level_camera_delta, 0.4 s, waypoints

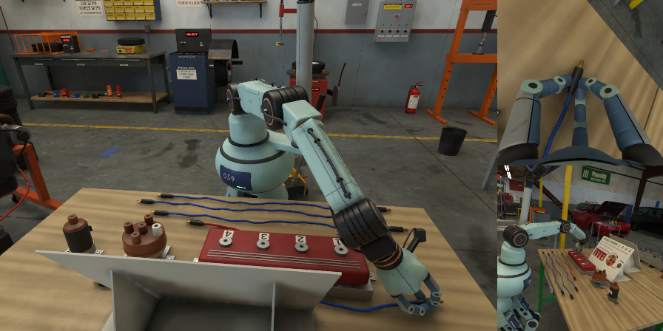R 365 531 425, 64 77 -7, 1 -11 -99, 6, tips 0 -22 145, 5 2 147, -5 3 147. Base. Camera 555, 0 44 90, 100 1 0

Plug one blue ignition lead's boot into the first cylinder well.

R478446515497494519508t500513495i479489485m521488485 B500500500
